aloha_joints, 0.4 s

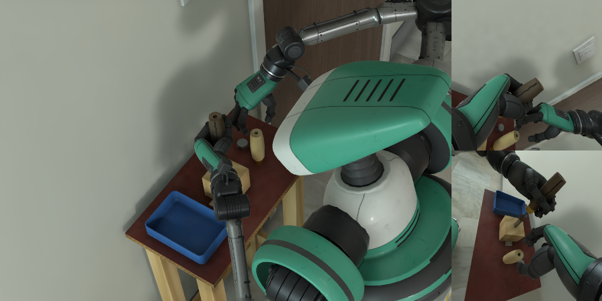R joints 136 73 -120 126 106 -49 -15, 456 -163 146, 0 0 -100, 48 88 -1, 45, tips 15 17 124, 24 76 125, 6 77 125, -10 40 66, -21 39 59. L joints 21 19 -35 133 12 -35 99, 476 -77 226, 19 -98 0, -98 -19 -1, 0, tips 16 -42 122, 21 -52 124, 5 -48 123, -13 -48 122, -28 -55 109. Torso joints 140. Base. Camera -262 740 1493, 42 -46 -78, -80 -59 -9
[0.363, 0.326, -0.606, 2.321, 0.203, -0.604, 1.723, 0.00, 0.016, -0.042, 0.122, 0.021, -0.052, 0.124, 0.005, -0.048, 0.123, -0.013, -0.048, 0.122, -0.028, -0.055, 0.109, 2.378, 1.275, -2.094, 2.195, 1.847, -0.855, -0.259, 0.47, 0.015, 0.017, 0.124, 0.024, 0.076, 0.125, 0.006, 0.077, 0.125, -0.010, 0.040, 0.066, -0.021, 0.039, 0.059, 0.140, 0.000, 0.000, 0.000]

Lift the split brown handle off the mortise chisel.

[0.498, 0.276, -0.588, 2.385, 0.237, -0.804, 1.760, 0.00, 0.017, -0.058, 0.116, 0.020, -0.042, 0.120, 0.004, -0.046, 0.122, -0.013, -0.047, 0.122, -0.027, -0.054, 0.109, 2.379, 1.276, -2.093, 2.196, 1.847, -0.856, -0.258, 0.46, 0.015, 0.017, 0.124, 0.024, 0.076, 0.125, 0.006, 0.077, 0.125, -0.010, 0.040, 0.065, -0.022, 0.039, 0.060, 0.140, 0.000, 0.000, 0.000]
